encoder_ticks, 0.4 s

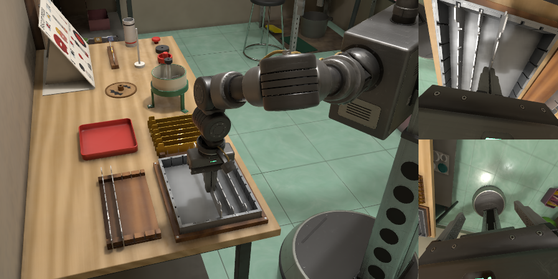R joints 161 8 -124 112 -39 57 -160, 380 -72 333, 0 0 -100, 0 -100 0, 110. L joints 28 118 -51 128 -58 8 81, 232 578 53, 3 -2 -100, 52 86 0, 1. Torso joints 598. Camera -356 1223 826, 55 -60 -58, -73 -68 0
3881,2140,635,3328,1604,2696,222,110,2365,3388,1473,3507,1390,2139,2973,1,598

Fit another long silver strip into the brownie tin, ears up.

3882,2141,636,3329,1604,2696,223,110,2340,3364,1493,3504,1369,2118,2987,0,598
